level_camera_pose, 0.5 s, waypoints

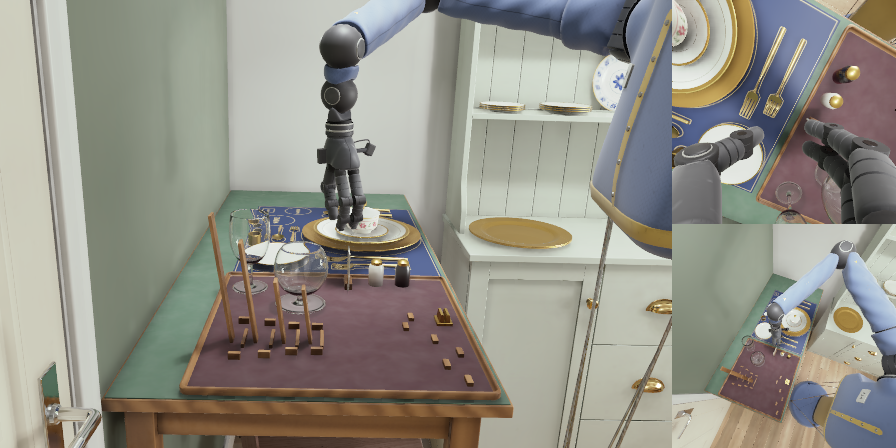R 20 372 1324, 4 100 2, 40 0 -92, 52, tips 0 -38 177, 15 36 178, -15 36 178. Base. Camera 510, 1 28 96, 100 -3 0
R505593581504600502540500408052t500500500i500500500m500500500 B500500500

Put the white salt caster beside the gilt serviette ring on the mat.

R524602564501600500505500400052
